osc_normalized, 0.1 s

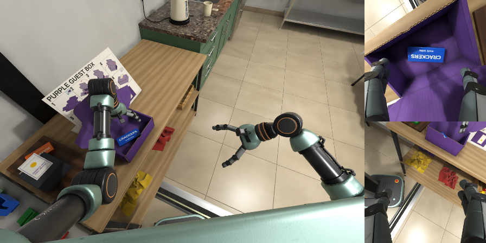R 404 -182 983, 14 67 -73, 98 1 20, 126, tips 0 -74 145, 12 73 147, -12 73 147. L 586 229 918, 0 -1 -100, -47 88 -1, 126, tips 0 78 144, 12 -76 146, -12 -76 146. Base. Head -7 54. Camera 154 10 1532, 57 -8 -82, -12 -99 1

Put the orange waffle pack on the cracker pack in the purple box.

[0.000, 0.000, 0.000, 0.000, 0.000, 0.000, -1.00, 0.000, 0.000, 0.000, 0.000, 0.000, 0.000, 0.000, 0.000, 0.000, 0.000, 0.000, 0.000, 0.000, 0.000, 0.000, -1.00, 0.000, 0.000, 0.000, 0.000, 0.000, 0.000, 0.000, 0.000, 0.000, 0.000, 0.000, 0.000, 0.000, 0.000]
